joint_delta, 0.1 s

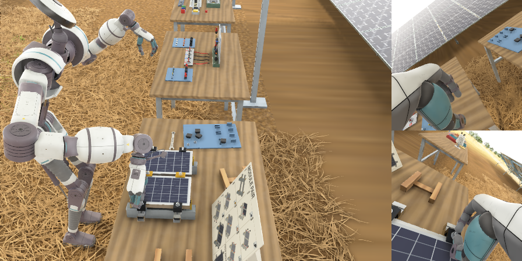R joints 93 81 -86 104 54 -100 125, 569 -653 117, 1 0 -100, -18 -98 0, 0, tips 24 43 134, 28 70 136, 9 55 79. L joints 4 56 49 133 69 -97 14, 445 524 290, 0 1 -100, -100 0 0, 40, tips 21 -28 153, 33 -89 155, 9 -88 155. Torso joints 504. Base. Camera 809 -1738 1232, -1 83 -56, 100 3 2

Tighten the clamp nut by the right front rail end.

R499499500500500500502502t500499500i500502500m500500500 L501501499499500500501499t500500500i500500500 B500500500
